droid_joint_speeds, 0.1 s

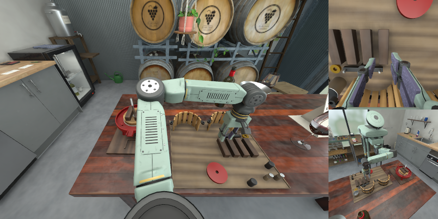R joints -14 108 88 107 72 87 87, 581 -316 93, 0 0 -100, 1 100 0, 35. Torso joints 615. Base. Head 0 40. Camera 241 0 554, 77 0 -64, 0 -100 0

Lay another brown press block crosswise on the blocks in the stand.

[0.00, -0.07, 0.10, 0.06, 0.10, -0.09, -0.03, 0.71, -0.002, 0.000, 0.000, 0.00, 0.00, 0.00]
